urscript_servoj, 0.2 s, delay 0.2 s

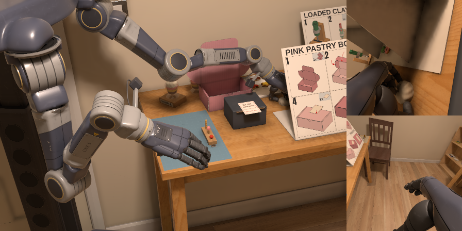R joints 46 12 -20 130 38 -100 11, 410 -219 203, 12 43 -89, 99 -12 8, 96, tips 15 -12 123, 21 106 124, 4 106 125, -13 107 122, -28 104 102. L joints 7 54 49 35 -10 -44 -72, 694 405 1, 14 30 -94, -95 32 -4, 27, tips 16 -18 107, 16 -75 107, 6 -43 74, -10 -40 66, -22 -39 59. Torso joints 603. Base. Camera 574 -1082 828, -18 84 -51, 98 16 -7
servoj([0.8096, 0.2137, -0.3518, 2.2664, 0.6600, -1.7453, 0.1883]) # right
rq_move(0) # right
set_thumb([0.015, -0.012, 0.123]) # right
set_index([0.021, 0.106, 0.124]) # right
set_middle([0.004, 0.106, 0.125]) # right
set_ring([-0.013, 0.107, 0.122]) # right
set_little([-0.028, 0.104, 0.102]) # right
servoj([0.1195, 0.9429, 0.8467, 0.6067, -0.1692, -0.7702, -1.2507]) # left
rq_move(184) # left
set_thumb([0.016, -0.018, 0.107]) # left
set_index([0.016, -0.075, 0.107]) # left
set_middle([0.006, -0.043, 0.074]) # left
set_ring([-0.010, -0.040, 0.066]) # left
set_little([-0.022, -0.039, 0.059]) # left
set_torso([0.603])
set_base([0.000, 0.000, 0.0000])

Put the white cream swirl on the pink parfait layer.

servoj([0.1191, 0.9426, 0.8468, 0.6077, -0.1689, -0.7706, -1.2509]) # left
rq_move(230) # left
set_thumb([0.016, -0.021, 0.106]) # left
set_index([0.017, -0.070, 0.107]) # left
set_middle([0.006, -0.043, 0.071]) # left
set_ring([-0.010, -0.040, 0.063]) # left
set_little([-0.021, -0.040, 0.057]) # left
set_base([0.000, 0.000, 0.0002])
